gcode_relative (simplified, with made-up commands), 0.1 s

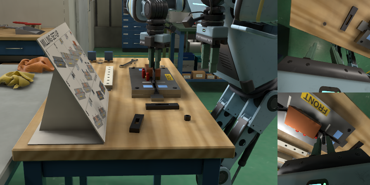R 376 90 102, 0 0 -100, -59 81 0, 17. L 301 404 162, 0 0 -100, 0 -100 0, 44. Base. Camera 734 1282 375, -23 -93 -30, -97 24 2

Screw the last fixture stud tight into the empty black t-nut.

T1 G91 G1 X0.0 Y0.0 Z0.0 A0.0 B0.0 C12.7 S17.2
